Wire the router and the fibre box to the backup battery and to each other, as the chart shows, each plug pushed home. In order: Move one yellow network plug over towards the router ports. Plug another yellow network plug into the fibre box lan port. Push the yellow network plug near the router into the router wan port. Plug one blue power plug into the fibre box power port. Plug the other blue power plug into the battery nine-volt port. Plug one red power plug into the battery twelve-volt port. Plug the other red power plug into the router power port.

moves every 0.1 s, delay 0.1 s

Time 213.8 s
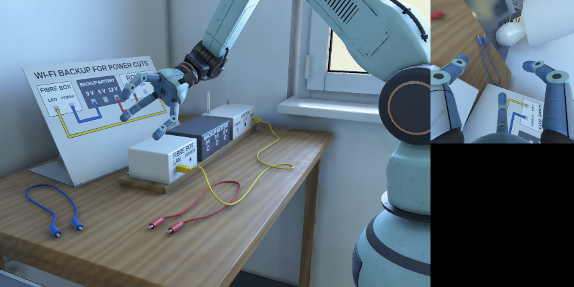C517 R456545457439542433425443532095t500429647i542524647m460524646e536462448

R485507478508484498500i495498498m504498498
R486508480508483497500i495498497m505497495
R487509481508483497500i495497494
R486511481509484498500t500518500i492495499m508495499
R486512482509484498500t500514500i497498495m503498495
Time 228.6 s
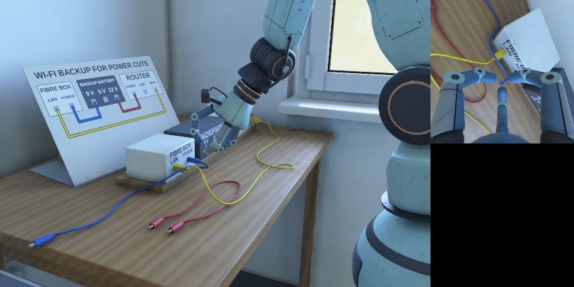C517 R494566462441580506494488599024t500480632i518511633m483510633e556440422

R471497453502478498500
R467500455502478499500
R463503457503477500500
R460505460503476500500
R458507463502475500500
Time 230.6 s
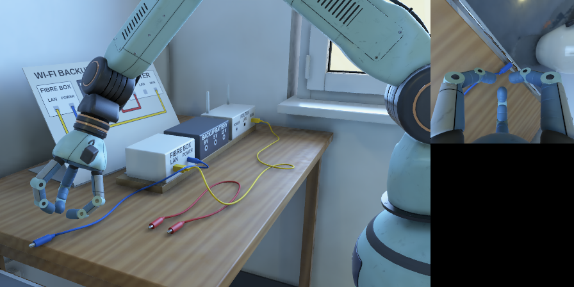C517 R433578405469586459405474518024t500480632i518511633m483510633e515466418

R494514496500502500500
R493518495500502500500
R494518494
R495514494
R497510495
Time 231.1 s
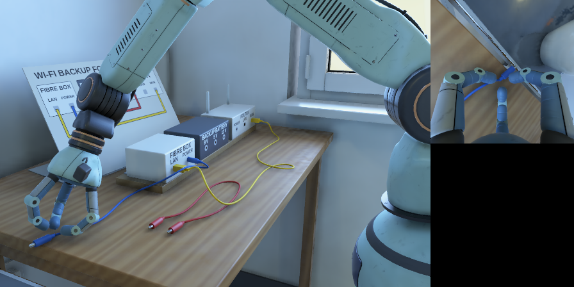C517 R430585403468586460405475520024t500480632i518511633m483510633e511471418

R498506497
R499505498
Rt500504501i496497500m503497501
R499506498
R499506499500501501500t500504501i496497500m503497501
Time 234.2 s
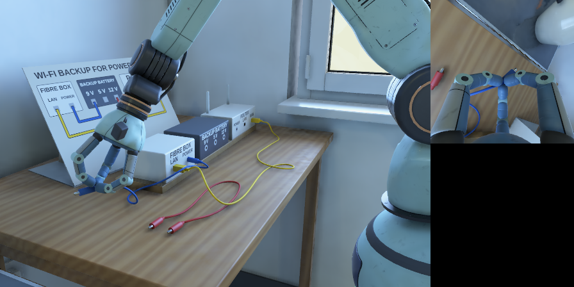C517 R449569415457584468415475547006t500492633i511506630m490507632e530453419

R544492527499513498500m505496497
R545495527500513498500t500504497
R544497527500513498500
R544499527500513498500
R543500527500513498500
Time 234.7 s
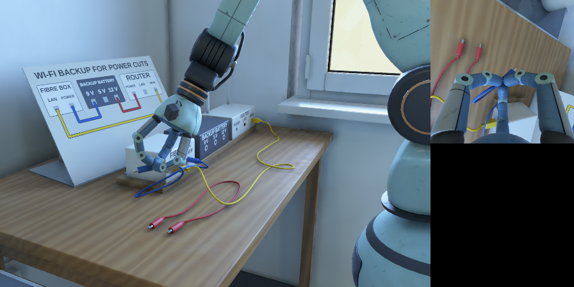C517 R473565430452585478430477567006t500492633i510506630m490507633e547443419

R543500528500514498500
R542501529500514498500
R540502531500515498500
R537502535501516498500
R533503537502516499500
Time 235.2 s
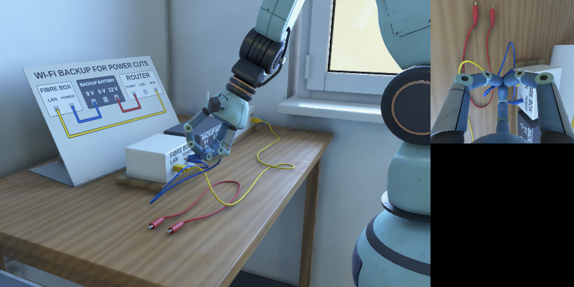C517 R495565447449586491450479584006t500492633i510506630m490507633e558438417

R529504540502517500500
R525505544503518500500
R520506545503517500500
R516509546503517501500
R512513547503517501500
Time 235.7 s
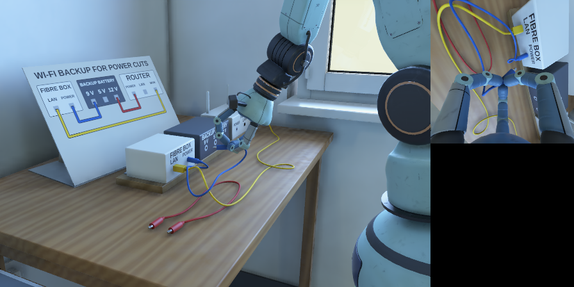C517 R509567470449585511479476595006t500492633i510506630m490507633e559439422

R506517544502515501500
R501518538502513500500
R497516529501510500500t500505497i498499499m506495496
R493513520501507500500
R492509512t500506496i497498498m507494495
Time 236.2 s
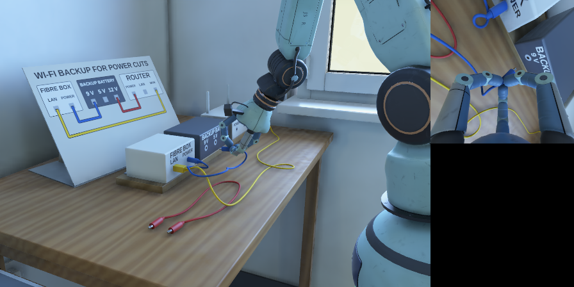C517 R511576491452584524503474596005t500492633i510505630m490507633e554446436

R493504506i497498498m508494494
R496501502t500507495
Rt500507495i497499499m508493494
R499500500500501500500t500508495i497498499m509493493
Rt500508494i496498498m510492492
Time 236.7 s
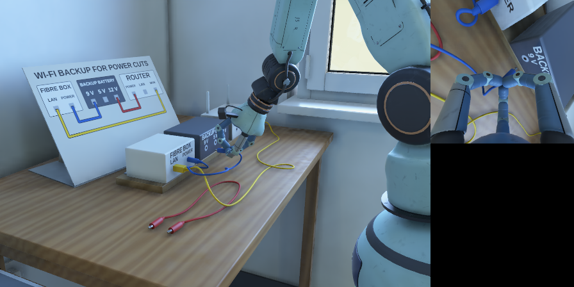C517 R509578493453584526504473596003t500493633i507504629m491508633e552448439

Rt500509494i496497497m511491492
Rt500509493i495497496m511491491
Rt500510493i494496496m512490490
Rm512490489
Rt500511492i493496495m513489489
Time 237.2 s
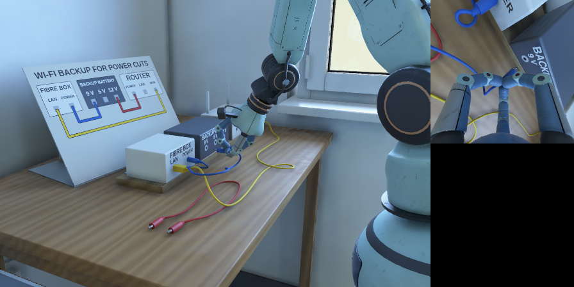C517 R509578493453584526505473596002t500493633i507504629m492508633e551448439

Rt500512491i492495494m514489488
hold
Rt500513490i491494493m515488486
hold
hold
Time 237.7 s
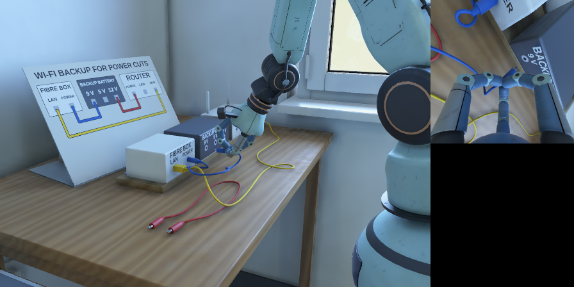C517 R509578493453584526505473596001t500494633i506505629m492508633e551448439

hold
hold
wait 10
R498500501500499501500
R495499502
R491499503501499501500
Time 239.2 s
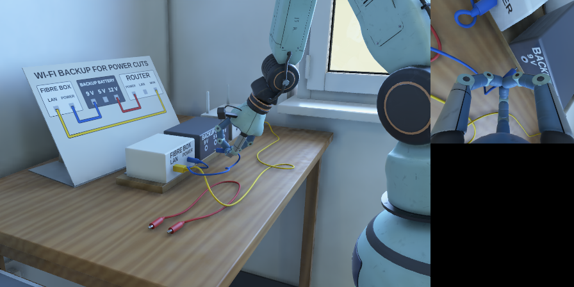C517 R508578493452584526504473596001t500494633i506505629m492508633e551448439

R490499503501498501500
R492499502
R493499502500500501500
R494500503
R495500502
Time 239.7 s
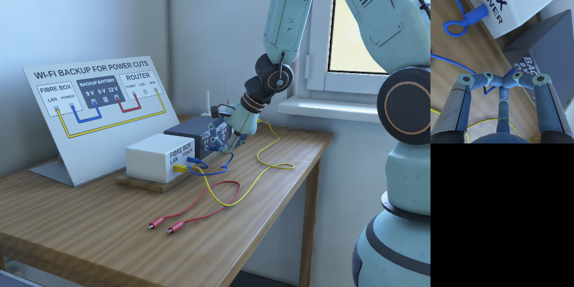C517 R504577495450583526504472596001t500494633i506505629m492508633e550449440

R496500502t500514489i490493491m517487484
R497500502t500515488i488492489m518486482
Rt500517487i487491488m520485480
Rt500517486i486491487m521484479
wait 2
R491501505
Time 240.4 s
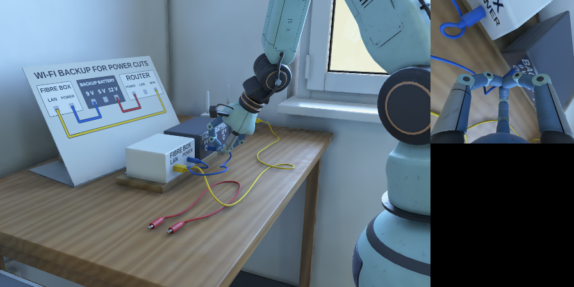C517 R503577495450583526503472596001t500494633i506505629m492508633e550449440

R485501507
R489500506
R496500502
R499500501
hold
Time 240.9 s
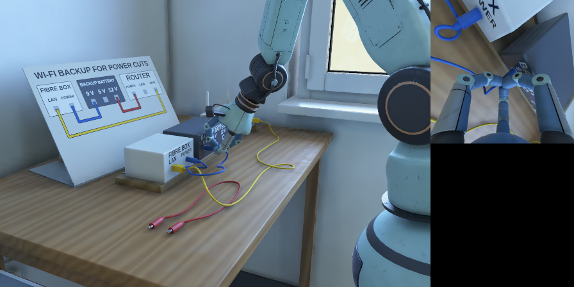C517 R501577496450583526504472596001t500494633i505505629m492508634e549450440

hold
R500500500
R501500500
R502500500t500518485i486490486m521484478
Rt500515489i489493491m518486483
Rt500514489i490493491m517487484
Rt500516487i488492489m519485481
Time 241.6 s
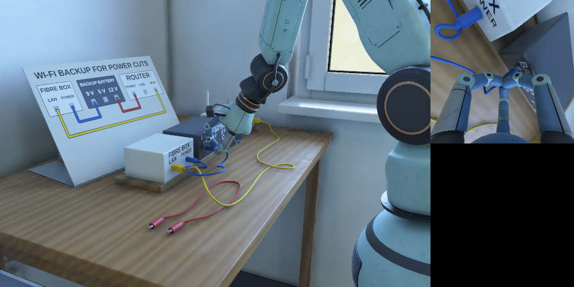C517 R501577496450583526503472596000t500494634i506505630m493508634e549450440

Ri487491488m520485480
R500500500t500512490i490493492m516488485
R499500501t500503495i497497498m506493493
Rt500496499i503500503m499497498
R499500500t500496499i503501503m498497498
Rt500497499i503502503
Rt500496499i506504504m497499499
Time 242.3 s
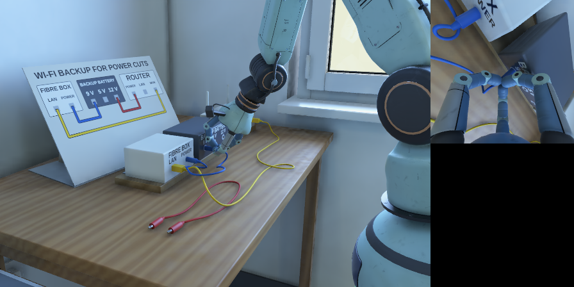C517 R501577496450583526504472596004t500490633i506504630m491507633e549450440

Rt500496499i507504504
Ri507504504m498499499
R500500500t500498499
Rt500497500i506503502m498502500
Rt500499500i506503501
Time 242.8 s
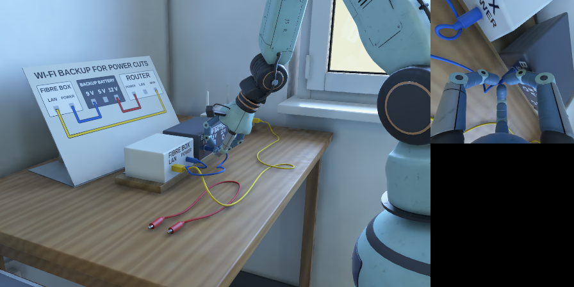C517 R501577496450583526504472596012t500485632i512507633m488506632e549450440

R500499500t500497501i508504501m497503501
R501496500i507504501
R502493499t500497500i508504501m497502500
R504488498t500498500i507504501
R506485497t500498500m498501500
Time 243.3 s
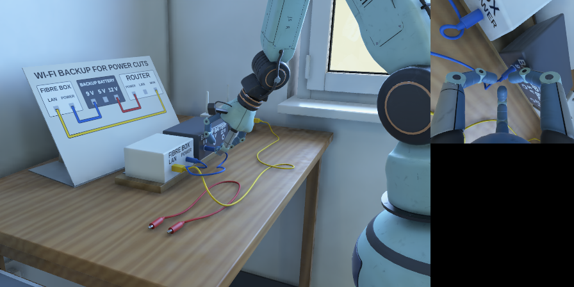C517 R502575495450583526504472596023t500481632i519511633m484509633e550449439

R507485496i501501500
R506488496i497498499
R504494498i496498499
R501498500i496498499
hold
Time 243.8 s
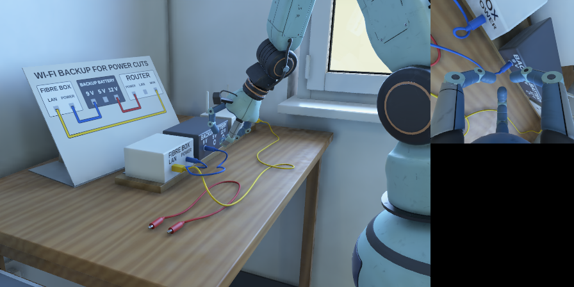C517 R505569494450583526503472596025t500480633i519511633m483510633e554444433

hold
R501498495500497500500
R501496488501493500500
R500494478501488500500
R497494470500483499500
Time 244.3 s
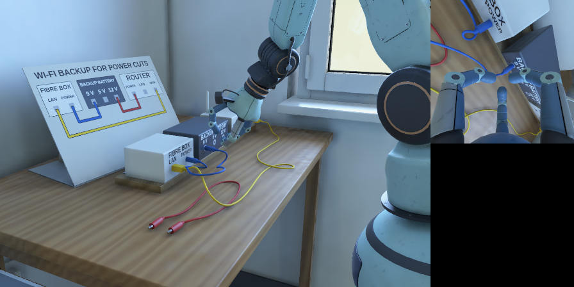C517 R505568490449583523497471596024t500480633i518510633m483510633e555444432

R494495462500478499500
R491497457500476499500
R488499455500475499500
R485500454500474499500
R485501455499474499500
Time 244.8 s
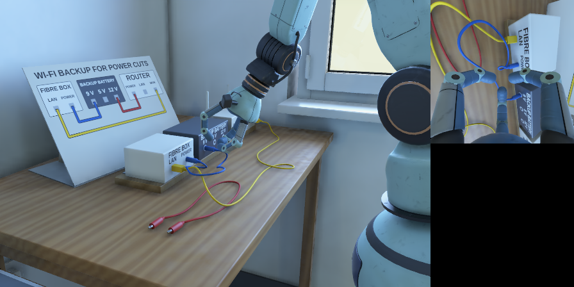C517 R500566467445584501457470585024t500480633i517510633m483510633e557441425

R485501455499473499500
R485502457500473499500
R484503458500473499500
R482506461499474499500
R480509463499474499500
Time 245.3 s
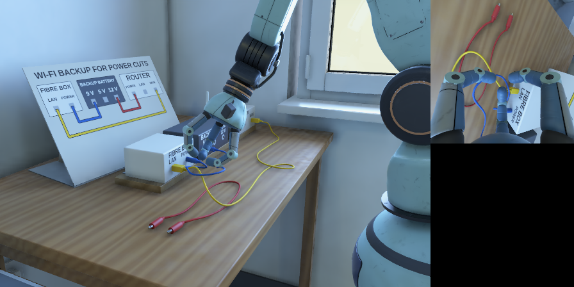C517 R492567443453585476421472554024t500480633i517510633m483510633e554441422

R478512466499475499500
R477515469499475499500
R478517473499477499500
R481516479500481500500
R486512484500486500500
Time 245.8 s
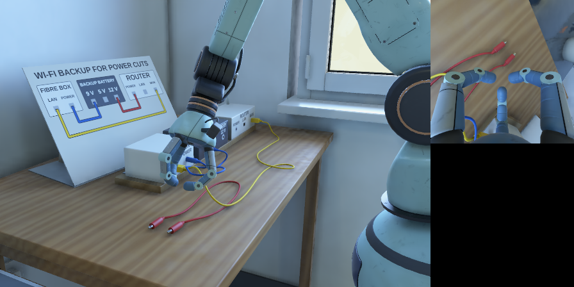C517 R481575425471586458404474513024t500480633i517510633m483510633e541448425

R492508490499491500500
R497504495
R499501499
hold
hold
R498504499
